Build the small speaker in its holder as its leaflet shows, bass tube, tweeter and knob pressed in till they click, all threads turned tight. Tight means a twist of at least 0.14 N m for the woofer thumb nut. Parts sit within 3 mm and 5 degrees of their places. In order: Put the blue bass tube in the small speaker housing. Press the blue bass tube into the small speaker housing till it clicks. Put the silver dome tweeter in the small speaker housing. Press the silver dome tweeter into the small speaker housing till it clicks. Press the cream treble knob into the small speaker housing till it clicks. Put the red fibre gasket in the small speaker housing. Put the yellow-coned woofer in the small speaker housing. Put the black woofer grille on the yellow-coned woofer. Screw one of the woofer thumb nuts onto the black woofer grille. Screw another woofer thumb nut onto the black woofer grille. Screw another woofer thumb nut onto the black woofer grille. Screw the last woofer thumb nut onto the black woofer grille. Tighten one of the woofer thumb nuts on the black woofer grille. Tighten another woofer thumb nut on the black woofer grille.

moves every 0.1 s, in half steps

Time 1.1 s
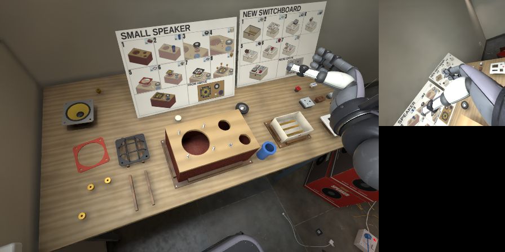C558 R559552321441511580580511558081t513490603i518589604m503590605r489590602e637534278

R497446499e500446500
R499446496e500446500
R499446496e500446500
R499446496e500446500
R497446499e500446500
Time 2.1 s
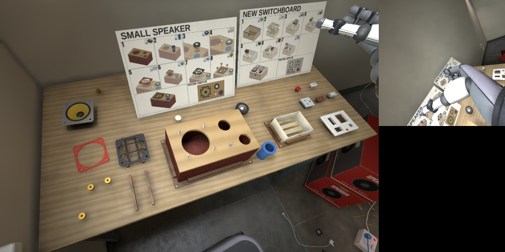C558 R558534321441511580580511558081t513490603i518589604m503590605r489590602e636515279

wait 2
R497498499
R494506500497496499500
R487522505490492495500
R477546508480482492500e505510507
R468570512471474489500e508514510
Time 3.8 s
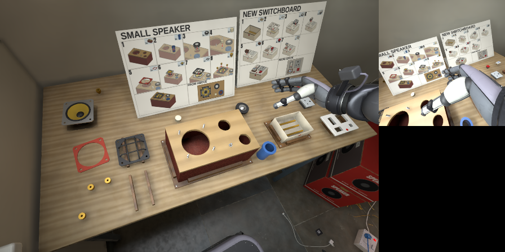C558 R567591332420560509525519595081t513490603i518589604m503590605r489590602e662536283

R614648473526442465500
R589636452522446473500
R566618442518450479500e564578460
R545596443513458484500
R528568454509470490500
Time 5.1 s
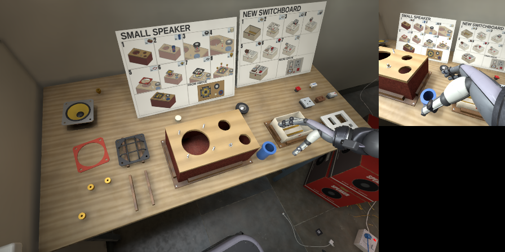C558 R588623320435575488482500598081t513490603i518589604m503590605r489590602e681557273

R497498499
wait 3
Ri499500500m500489500r500496501
Ri497500500m500467492r500476499
Ri496500500m501452473r501449481
Ri496500500m502461461r502451459
Rm502481467r503472459
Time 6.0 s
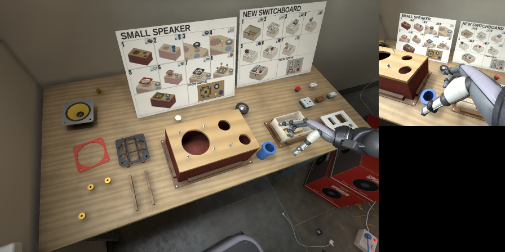C558 R588623320435575488482500598063t513490603i514589604m504541580r490540584e681556273

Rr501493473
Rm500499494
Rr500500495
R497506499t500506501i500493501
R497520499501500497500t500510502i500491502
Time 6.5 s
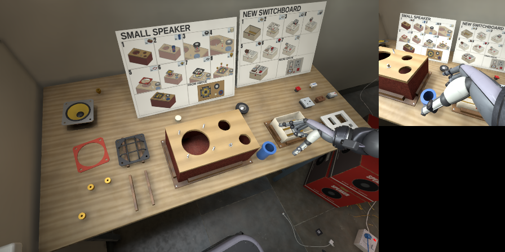C558 R588623320435575488482500598058t513491604i513586605m505537563r491534556e681557273

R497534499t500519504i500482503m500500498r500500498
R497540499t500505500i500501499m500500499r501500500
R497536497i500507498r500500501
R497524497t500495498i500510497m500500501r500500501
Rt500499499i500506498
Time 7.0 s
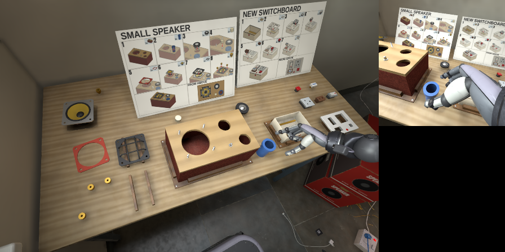C558 R588630320436576488482500598043t513501605i513576607m505536562r492534556e679560275

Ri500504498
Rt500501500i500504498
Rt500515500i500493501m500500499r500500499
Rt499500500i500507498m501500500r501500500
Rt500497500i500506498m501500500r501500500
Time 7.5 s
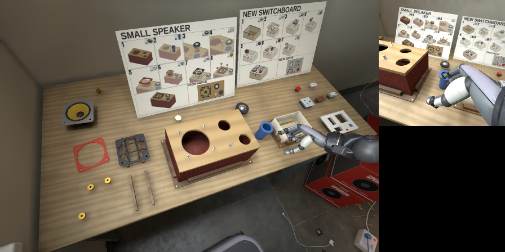C558 R588631320435576488482500598035t513508605i513574608m505537562r492534555e679561275

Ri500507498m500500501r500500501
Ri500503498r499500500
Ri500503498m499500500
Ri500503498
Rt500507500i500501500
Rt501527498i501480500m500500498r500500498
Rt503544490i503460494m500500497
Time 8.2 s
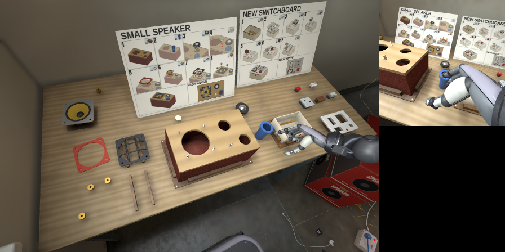C558 R588631320436576488482500598032t513510605i513572608m505537562r491534555e679561275

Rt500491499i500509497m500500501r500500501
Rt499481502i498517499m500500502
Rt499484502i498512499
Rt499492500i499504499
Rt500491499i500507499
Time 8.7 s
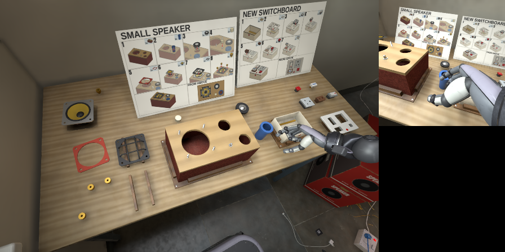C558 R588631320436576488482500598029t513511605i513568606m505537563r491534556e679561275

hold
Rt500494500
R500496500
R501482508
R503466520
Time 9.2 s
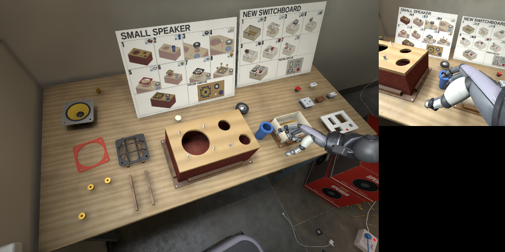C558 R588630320436576488482500598043t513501605i513577605m505537563r491534556e679560275

R507462549
R513470576501500502500
R517492592
R517512594499500504500
R513530570
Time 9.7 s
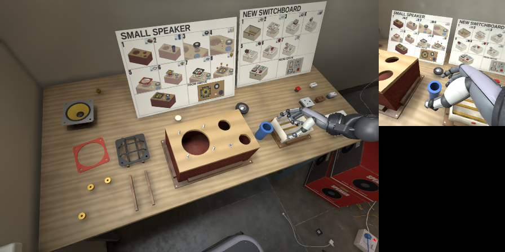C558 R591626334435575488482500598043t513501605i513577605m505537563r491534556e675554280

R508538544
R503530520
hold
hold
hold
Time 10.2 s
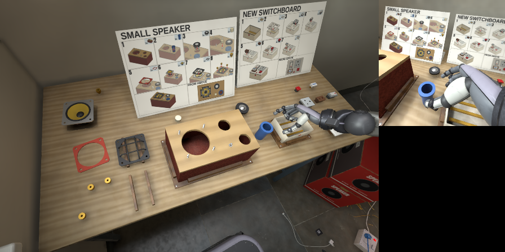C558 R591631340434574488482500598043t513501605i513577605m505537563r491534556e672559282

hold
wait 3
R489512498
R477524500
R466536500
R461540497
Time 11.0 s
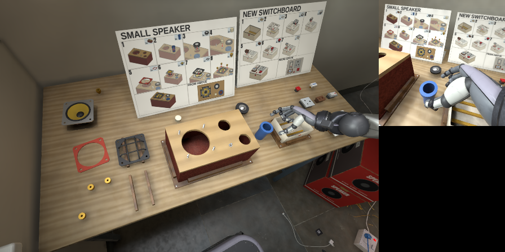C558 R589635340434574488482500598043t513501605i513577605m505537563r491534556e671562284

R464536496
R473526495501500502500
R483514495
R492506496
R497502497500500500500
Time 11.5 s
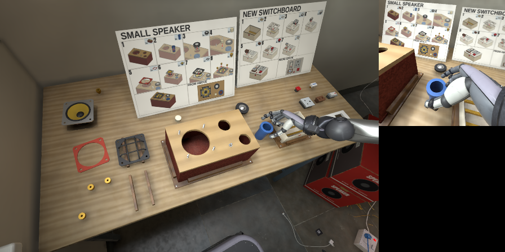C558 R584640340433574488482500598043t513501605i513577605m505537563r491534556e669568286

hold
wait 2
Rt500504500i500495500
hold
Rt500504500i500495500
Rt500503500i500495500
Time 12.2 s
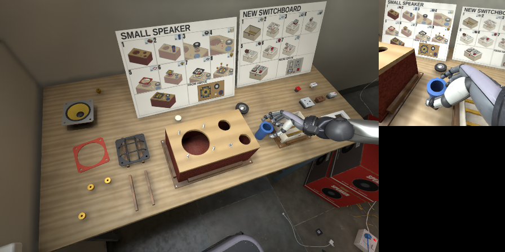C558 R584640339433574488482500598038t513505605i513573605m505537563r491534556e669568286

Rt500503500i500495500
Rt500503500i500495500
Rt500503500i500495500
Rt500503500i500495500
Rt500504500i500495500
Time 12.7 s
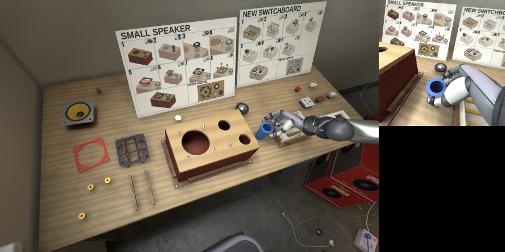C558 R584640340433574488482500598030t512509605i513565605m505537563r491534556e669568286

Rt500504500i500495500
Rt501508499i501492499m500500499r500500499
Rt502527494i503474492m500500498r500500498
Rt504542485i506461481m500500497r500500497
Rt505546481i507457477
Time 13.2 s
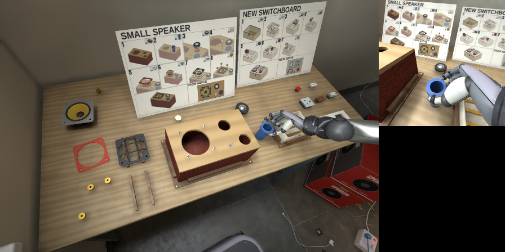C558 R584640340433574488482500598025t513512604i512562605m505537561r491534554e669568286

Rt505547479i508456476m500500497r500500498
Rr500500498
Ri508455475m500500497r500500498
Rt504544480r500500498
hold
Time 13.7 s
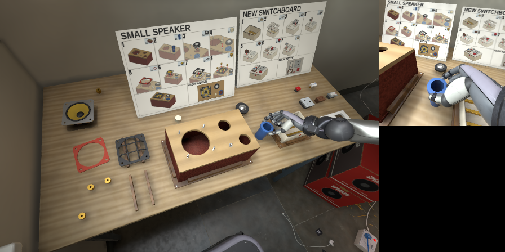C558 R584640340433574488482500598023t513515604i512564605m505537557r491534551e669568286

Ri509453474m500500498r500501498
R497496499
R497486499
R497472499i509453475m500501498r500501498
R499448498
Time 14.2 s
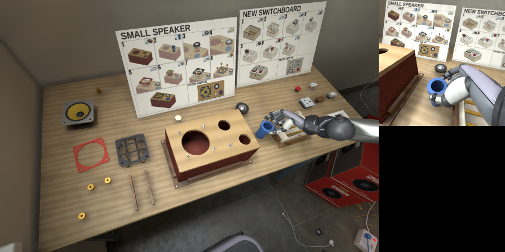C558 R584639340433574488482500598023t512515604i512564605m505537554r491535549e669567286

R499422498
R497396499
R497378497
R491370493
R482370485
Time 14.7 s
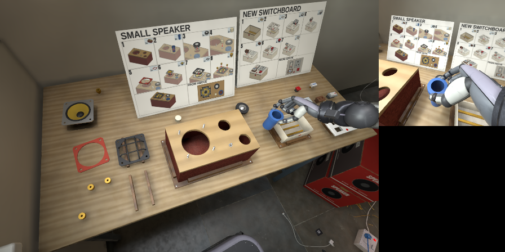C558 R583619339433573488481500598023t512515604i512564605m505538553r491536547e668548284

R459384468e474398475
R434406454
R411438437
R399468426
R393494424
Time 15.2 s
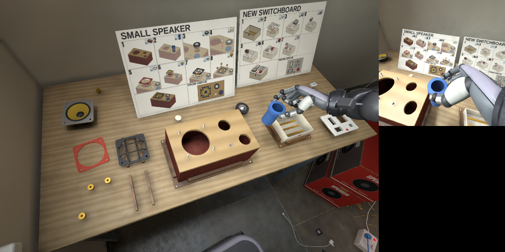C558 R570601330434574488482500598023t512515604i512564605m505538553r491536547e662535282

R400510430
R426528448
R457540469
R483534487
R496520495
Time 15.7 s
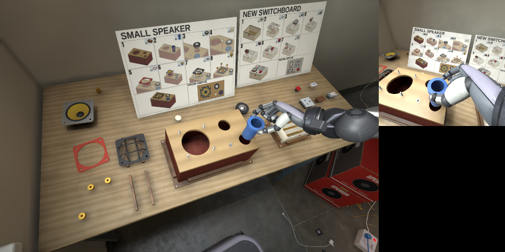C558 R556607320434574488482500598023t512515604i512564605m505538553r491536547e655541290

hold
hold
hold
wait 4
R499500498
R499504496
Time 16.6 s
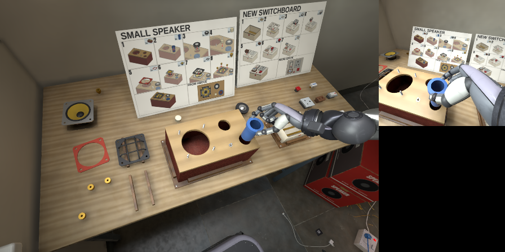C558 R556608320433574488482500598023t512515604i512564605m505538553r491536547e655542290

R499508496
R499510496498500501500
R499510496
R499510496499500503500
R499510496
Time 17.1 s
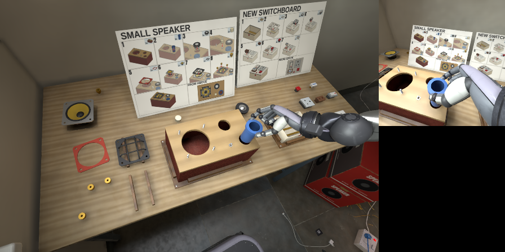C558 R556610320433573487482501598023t512515604i512564605m505538553r491536547e655543291

R497512497
R497512499
R497514499
R499514498
R499512498
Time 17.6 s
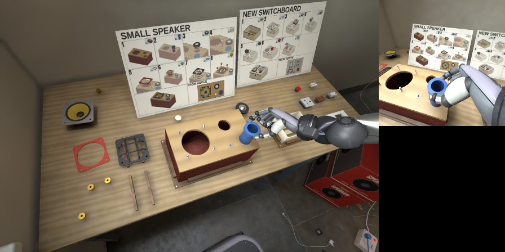C558 R556613320433573487482501598023t512515604i512564605m505538553r491536547e655546291

R499512498
R499512498
R499514498
R499514498
R499514498
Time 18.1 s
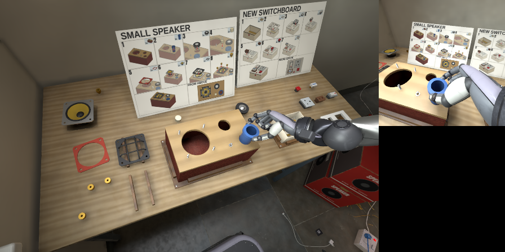C558 R556616320433573487482501598023t512515604i512564605m505538553r491536547e655548292

R497514499
R499514496
R497514497
R499514498
R499514498
